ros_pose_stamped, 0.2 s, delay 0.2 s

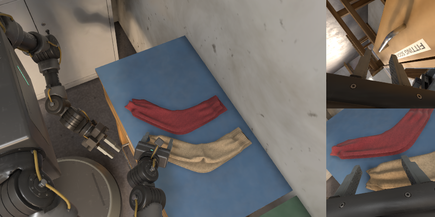R 459 -109 865, 56 63 -53, 75 -66 0, 79. L 305 -33 727, 50 -77 -41, 66 4 75, 36. Base. Camera 242 -523 1926, 23 43 -87, 91 -42 4
right_pose: {position: {x: 0.4592, y: -0.1092, z: 0.8646}, orientation: {x: -0.797, y: -0.360, z: -0.442, w: 0.199}}
right_gripper: {position: 0.0786}
left_pose: {position: {x: 0.3045, y: -0.0334, z: 0.7273}, orientation: {x: 0.694, y: 0.471, z: -0.010, w: 0.545}}
left_gripper: {position: 0.0361}
base: {forward: 0.0000, left: 0.0000, turn_left: 0.000}

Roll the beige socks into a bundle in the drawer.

right_pose: {position: {x: 0.4594, y: -0.1094, z: 0.8646}, orientation: {x: -0.798, y: -0.359, z: -0.442, w: 0.199}}
left_pose: {position: {x: 0.3248, y: -0.0623, z: 0.7134}, orientation: {x: 0.694, y: 0.470, z: -0.010, w: 0.545}}
base: {forward: -0.0001, left: 0.0000, turn_left: 0.000}
